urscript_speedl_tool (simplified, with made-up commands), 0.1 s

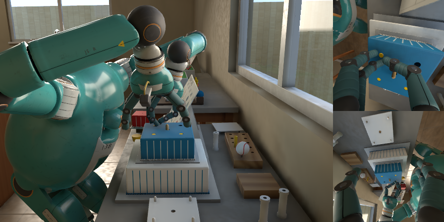R -28 202 668, 4 91 42, -100 0 10, 126, tips 0 -72 145, 12 71 147, -12 71 147. L -21 290 950, -25 97 -1, 96 25 8, 2, tips 0 -4 137, 12 -31 147, -12 -15 146. Base. Camera 474, 0 26 97, 100 2 0

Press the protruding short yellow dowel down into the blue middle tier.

right: speedl(in_tool([0.000, 0.000, 0.000, 0.00, 0.00, 0.00]), a=5)
right: rq_move(0)
right: set_thumb([0.000, 0.000, 0.000])
right: set_index([0.000, 0.000, 0.000])
right: set_middle([0.000, 0.000, 0.000])
left: speedl(in_tool([0.001, -0.004, -0.015, 0.00, 0.00, 0.00]), a=5)
left: rq_move(249)
left: set_thumb([0.000, 0.000, 0.000])
left: set_index([0.000, 0.010, 0.001])
left: set_middle([0.000, 0.000, 0.000])
set_base([0.000, 0.000, 0.00])
